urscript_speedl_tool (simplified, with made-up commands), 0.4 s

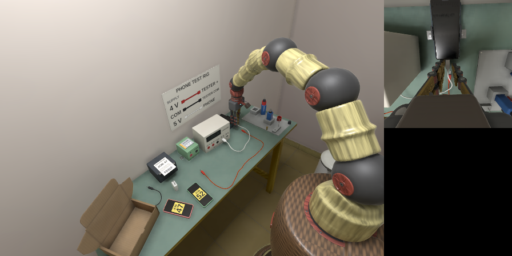R 177 794 987, -1 100 2, 74 -1 67, 21. Base. Camera 844, -9 63 77, 99 14 0

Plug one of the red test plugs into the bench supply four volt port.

speedl(in_tool([-0.053, 0.020, -0.061, 0.01, 0.01, 0.07]), a=5)
rq_move(213)
set_base([0.000, 0.000, 0.000])
